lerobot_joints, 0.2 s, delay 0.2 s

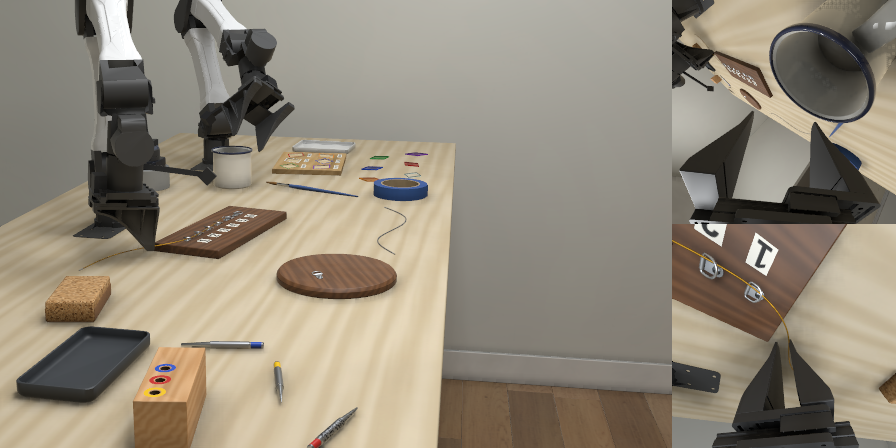R joints -59 -7 134 53 95 87, 197 -469 21, -7 -4 -100, 56 -83 -1, 14. L joints 48 -29 144 13 76 30, 215 37 109, 33 -73 -60, 52 67 -52, 75. Camera 753 -1812 432, -18 95 -26, 98 19 1
{"right_j1.pos": -59.0, "right_j2.pos": -7.2, "right_j3.pos": 134.1, "right_j4.pos": 53.3, "right_j5.pos": 94.7, "right_j6.pos": 86.7, "right_grip.pos": 19, "left_j1.pos": 47.5, "left_j2.pos": -28.6, "left_j3.pos": 144.4, "left_j4.pos": 12.8, "left_j5.pos": 75.7, "left_j6.pos": 29.9, "left_grip.pos": 100}

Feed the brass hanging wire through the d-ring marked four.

{"right_j1.pos": -58.9, "right_j2.pos": -6.3, "right_j3.pos": 133.4, "right_j4.pos": 53.9, "right_j5.pos": 94.7, "right_j6.pos": 93.6, "right_grip.pos": 19, "left_j1.pos": 47.5, "left_j2.pos": -28.6, "left_j3.pos": 144.4, "left_j4.pos": 12.8, "left_j5.pos": 75.7, "left_j6.pos": 29.9, "left_grip.pos": 100}
